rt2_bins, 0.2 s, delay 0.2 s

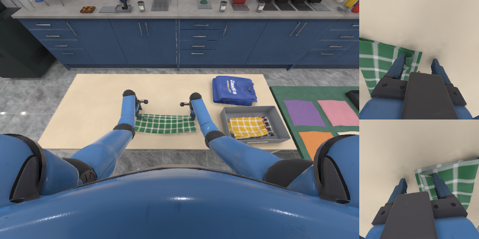R 580 -102 22, 1 0 -100, -100 0 -1, 70. L 601 329 22, 0 0 -100, 100 0 0, 70. Base. Head 0 62. Camera 95 0 863, 47 0 -88, 0 -100 0

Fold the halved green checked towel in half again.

0 125 128 128 128 130 128 114 126 128 128 128 128 128 118 128 128 128 128 128
